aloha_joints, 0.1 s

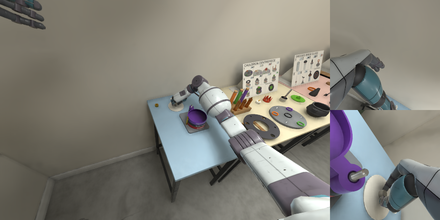R joints 58 24 -26 65 74 -77 -99, 850 -195 885, 41 9 -91, -18 98 2, 4, tips 22 41 153, 24 77 154, 9 54 87. L joints 75 61 -16 117 75 -86 108, 657 308 1470, 40 -79 -46, -76 -57 32, 119, tips 21 14 152, 30 -130 154, 6 -130 154. Torso joints 535. Base. Camera 152 -11 1516, 71 -10 -70, -13 -99 0
[1.305, 1.062, -0.283, 2.040, 1.302, -1.509, 1.884, 1.00, 0.021, 0.014, 0.152, 0.030, -0.130, 0.154, 0.006, -0.130, 0.154, 1.014, 0.414, -0.448, 1.128, 1.287, -1.346, -1.723, 0.03, 0.022, 0.041, 0.153, 0.024, 0.077, 0.154, 0.009, 0.054, 0.087, 0.535, 0.000, 0.000, 0.000]

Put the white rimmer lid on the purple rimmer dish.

[1.304, 1.063, -0.282, 2.040, 1.303, -1.509, 1.884, 1.00, 0.021, 0.013, 0.152, 0.030, -0.130, 0.154, 0.006, -0.130, 0.154, 1.020, 0.421, -0.447, 1.154, 1.286, -1.361, -1.698, 0.00, 0.023, 0.058, 0.147, 0.026, 0.060, 0.149, 0.009, 0.054, 0.083, 0.535, 0.000, 0.000, 0.000]
